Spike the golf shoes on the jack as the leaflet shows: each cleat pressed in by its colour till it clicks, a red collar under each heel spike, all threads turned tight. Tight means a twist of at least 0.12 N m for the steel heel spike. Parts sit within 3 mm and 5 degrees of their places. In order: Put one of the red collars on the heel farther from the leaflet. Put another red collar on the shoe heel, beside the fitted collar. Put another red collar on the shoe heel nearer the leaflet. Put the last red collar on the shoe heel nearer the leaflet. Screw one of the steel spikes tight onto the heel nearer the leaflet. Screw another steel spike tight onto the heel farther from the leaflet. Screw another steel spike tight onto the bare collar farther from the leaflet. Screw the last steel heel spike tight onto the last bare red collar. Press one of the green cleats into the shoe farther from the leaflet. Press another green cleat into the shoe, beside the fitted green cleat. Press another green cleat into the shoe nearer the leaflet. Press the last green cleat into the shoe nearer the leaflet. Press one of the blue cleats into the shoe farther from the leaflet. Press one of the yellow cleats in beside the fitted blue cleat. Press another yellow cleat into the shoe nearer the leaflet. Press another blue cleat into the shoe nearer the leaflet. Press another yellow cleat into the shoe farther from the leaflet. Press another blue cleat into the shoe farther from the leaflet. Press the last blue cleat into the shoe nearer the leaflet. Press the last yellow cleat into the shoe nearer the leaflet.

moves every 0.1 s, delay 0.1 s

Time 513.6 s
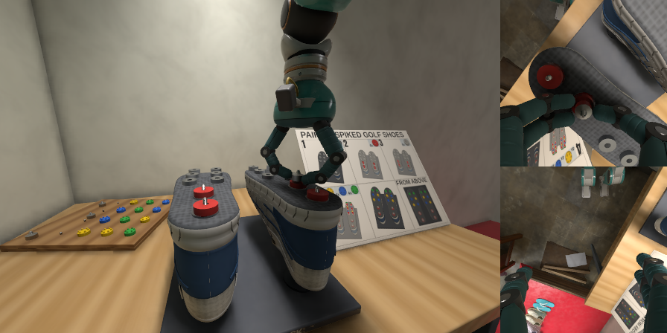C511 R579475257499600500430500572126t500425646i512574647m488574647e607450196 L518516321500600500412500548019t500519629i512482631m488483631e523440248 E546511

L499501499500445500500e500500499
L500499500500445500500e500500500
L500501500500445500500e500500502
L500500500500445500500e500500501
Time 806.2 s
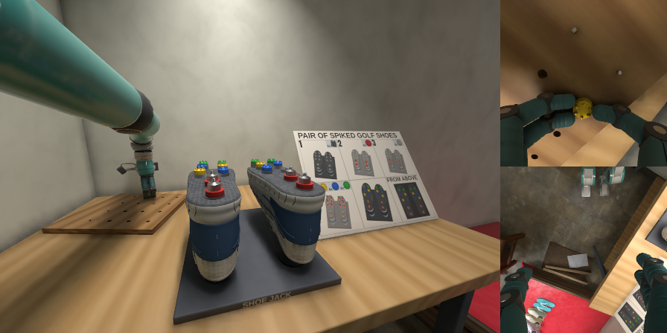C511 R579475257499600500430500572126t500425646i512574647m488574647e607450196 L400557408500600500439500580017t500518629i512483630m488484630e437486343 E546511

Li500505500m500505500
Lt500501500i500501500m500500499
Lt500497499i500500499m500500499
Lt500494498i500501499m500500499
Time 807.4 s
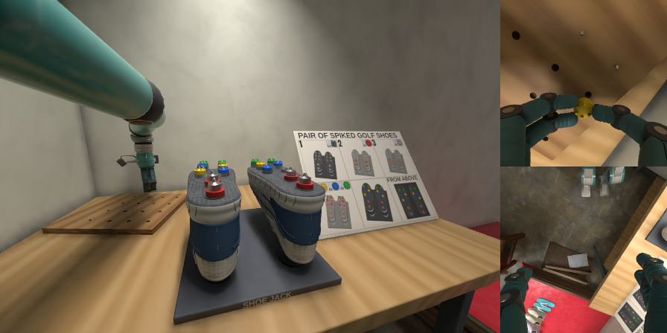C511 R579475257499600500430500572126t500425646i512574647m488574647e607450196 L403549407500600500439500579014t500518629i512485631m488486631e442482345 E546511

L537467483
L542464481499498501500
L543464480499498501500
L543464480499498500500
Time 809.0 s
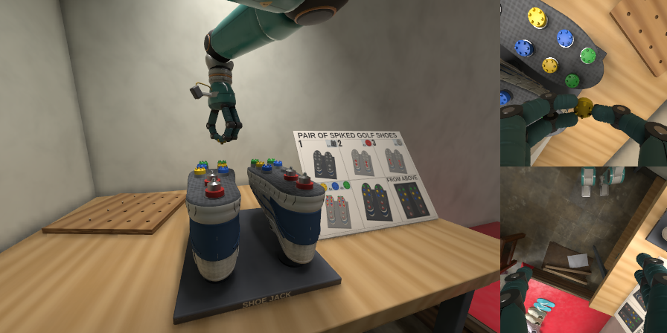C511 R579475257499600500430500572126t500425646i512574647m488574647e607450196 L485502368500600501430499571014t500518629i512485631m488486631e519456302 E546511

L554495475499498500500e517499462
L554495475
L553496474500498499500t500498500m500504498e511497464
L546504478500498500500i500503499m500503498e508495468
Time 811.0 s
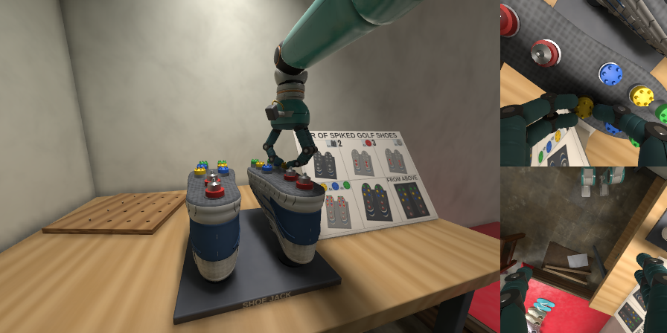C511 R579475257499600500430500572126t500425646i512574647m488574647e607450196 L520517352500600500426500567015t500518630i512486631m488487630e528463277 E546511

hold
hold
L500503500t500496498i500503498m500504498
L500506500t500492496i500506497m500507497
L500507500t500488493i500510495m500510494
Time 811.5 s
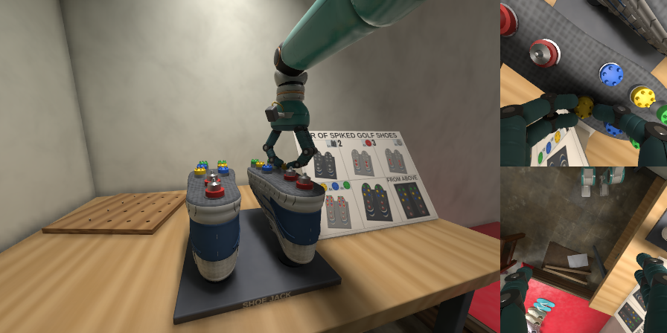C511 R579475257499600500430500572126t500425646i512574647m488574647e607450196 L520517352500600500426500567015t500518630i512486631m488487630e528464277 E546511

L500509500t500485491i500512493m500513493
L500511500t500483490i500514492m500514492
L500511500m500515492
Lt500482489i500515493m500514493
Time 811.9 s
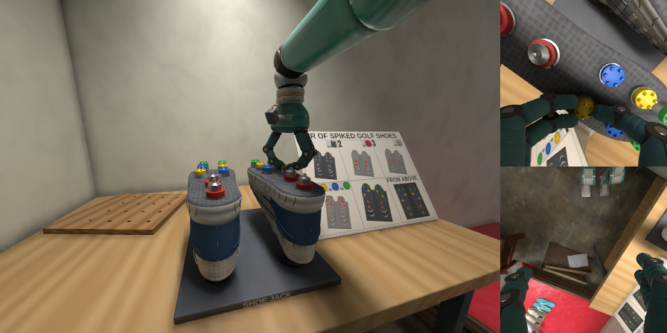C511 R580475257499600500430500572126t500425646i512574647m488574647e607450196 L520518352500600501426500567014t500518629i512486630m488487629e528465277 E546511

hold
L500507500
L500503500
L500499500
L500496500
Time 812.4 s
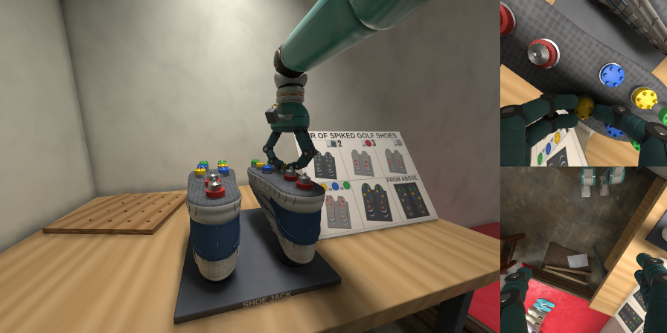C511 R580475257499600500430500572126t500425646i512574647m488574647e607450196 L520518352500600501426500567014t500518629i512486630m488487629e528464277 E546511

L500496500
hold
hold
hold
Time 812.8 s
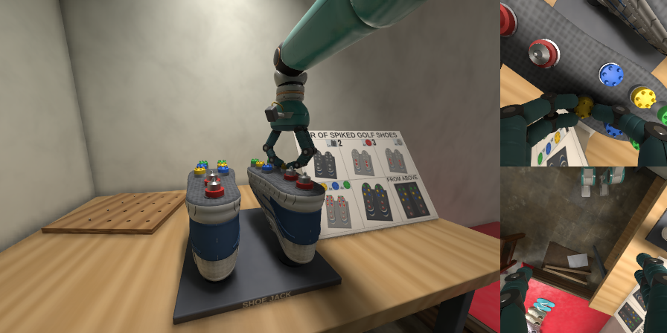C511 R579475257499600500430500572126t500425646i512574647m488574647e607450196 L520517352500600500426500567014t500517630i512486631m488487631e528464277 E546511

Lt500486492i500512493m500511494
Lt500495497i500504498m500504498
Lt500501500i500499500m500499500
Lt500503500i500498500m500498500
Lt500504500i500496500m500496500
Lt500505500i500495500m500495500
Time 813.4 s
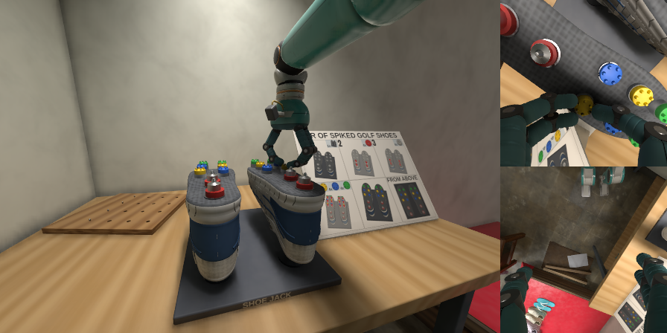C511 R579475257499600500430500572126t500425646i512574647m488574647e607450196 L520516352500600501426500567015t500518630i512485632m488486631e528464277 E546511

L500501500t500510500i500488499m500488500
Lt500515503i500482504m500481504
Lt500516507i500482507m500481508
hold
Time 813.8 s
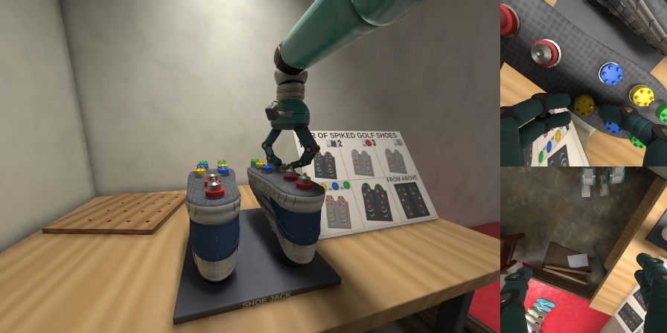C511 R579475257499600500430500572126t500425646i512574647m488574647e607450196 L520516352500600500426500567042t500531632i512471634m488472633e528464277 E546511

Lt500505504
Lm500498501
hold
hold
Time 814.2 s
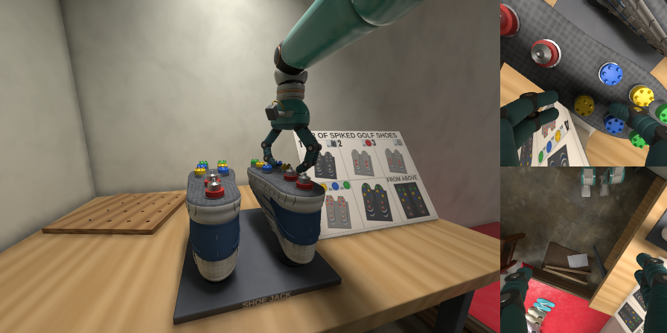C511 R579475257499600500430500572126t500425646i512574647m488574647e607450196 L520516352500600500426500567059t500539637i512462638m488462639e528464277 E546511

hold
L500498500t500501500
L500495500
L500489500
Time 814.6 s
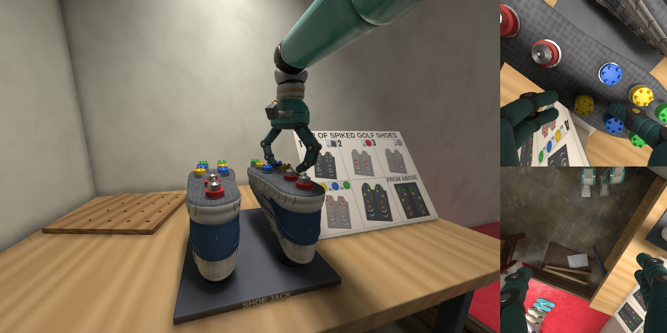C511 R579475257499600500430500572126t500425646i512574647m488574647e607450196 L520516352500600500426500567059t500539637i512462638m488462639e528464277 E546511

L499484499
L497477496e499485498
L494471493e499480495
L490463489e497469491
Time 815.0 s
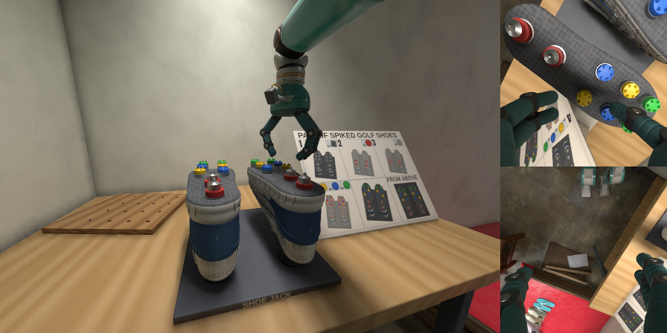C511 R579475257499600500430500572126t500425646i512574647m488574647e607450196 L519505350500600500426500567060t500539637i512462638m488462639e528457276 E546511

L488458486e494462488
L489460487e492463488
L491469489e494475491
L493479493e495482495
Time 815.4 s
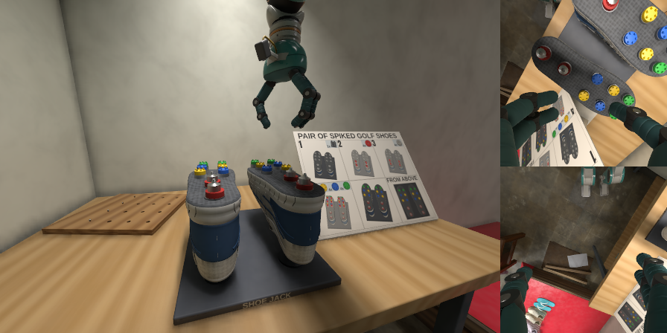C511 R579475257499600500430500572126t500425646i512574647m488574647e607450196 L515491345500600501426500567060t500539637i512462638m488462639e526445272 E546511

L496485495e494481495
L498491497e495485495
Le499497499
hold
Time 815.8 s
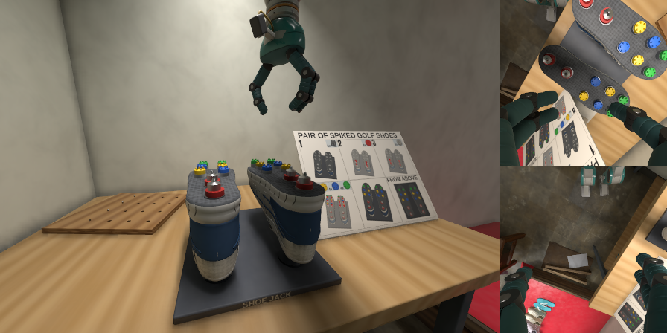C511 R580475257499600500430500572126t500425646i512574647m488574647e607450196 L513485343500600500426500567060t500539637i512462638m488462639e523437269 E546511

hold
hold
hold
hold
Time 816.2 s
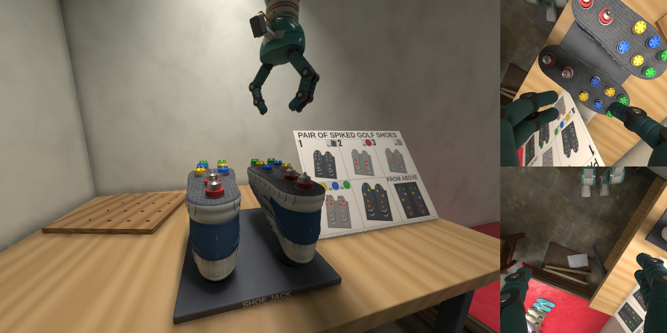C511 R579475257499600500430500572126t500425646i512574647m488574647e607450196 L513485343500600500426500567060t500539637i512462638m488462639e523437269 E546511

hold
hold
hold
hold
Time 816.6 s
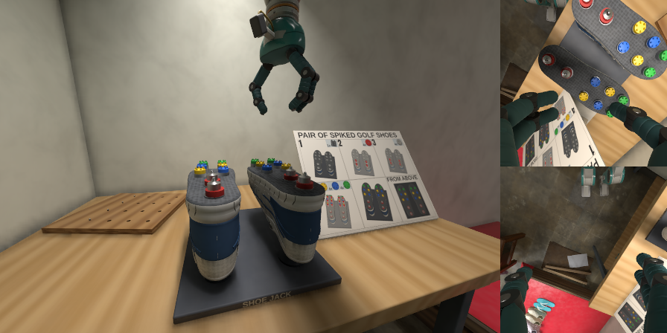C511 R580475257499600500430500572126t500425646i512574647m488574647e607450196 L513485343500600500426500567060t500539637i512462638m488462639e523437269 E546511

done
